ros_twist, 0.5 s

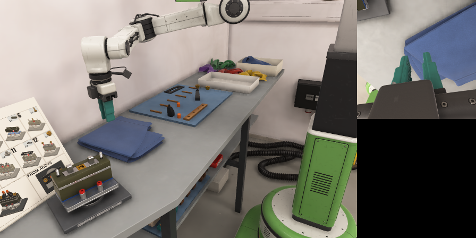R 584 487 1036, -1 -2 -100, 94 -33 -1, 23. Base. Camera -41 1060 1397, 47 -78 -42, -86 -50 -3

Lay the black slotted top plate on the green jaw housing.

twist: {linear: {x: 0.016, y: -0.061, z: -0.001}, angular: {x: 0.00, y: 0.00, z: 0.02}}
gripper: {position: 0.063}
cmd_vel: {linear: {x: 0.000, y: 0.000}, angular: {z: 0.000}}
